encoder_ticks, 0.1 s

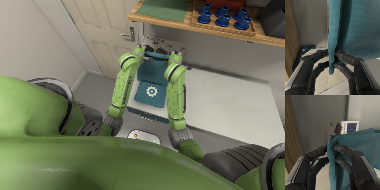R joints -27 -14 53 96 128 91 -7, 603 -47 390, 89 0 -46, -46 0 -89, 4, tips 17 -12 145, 18 7 142, -18 9 144, -18 -10 144. L joints -7 -30 68 94 16 -81 29, 604 159 390, 89 0 -45, -45 0 -89, 3, tips 19 8 143, 18 -11 145, -18 -12 146, -18 8 143. Torso joints 801. Base. Camera 93 17 827, 43 12 -90, 27 -96 0
1742,1886,2651,3140,3510,3079,1964,4,17,-12,145,18,7,142,-18,9,144,-18,-10,144,1965,1708,2818,3112,2234,1126,2377,3,19,8,143,18,-11,145,-18,-12,146,-18,8,143,801,0,0,2048

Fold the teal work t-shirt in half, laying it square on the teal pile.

1746,1891,2650,3136,3513,3076,1965,0,19,14,130,18,-24,122,-18,-25,122,-18,26,121,1965,1715,2817,3106,2235,1128,2374,0,18,-13,131,18,25,121,-18,26,121,-18,-25,122,801,0,0,2048
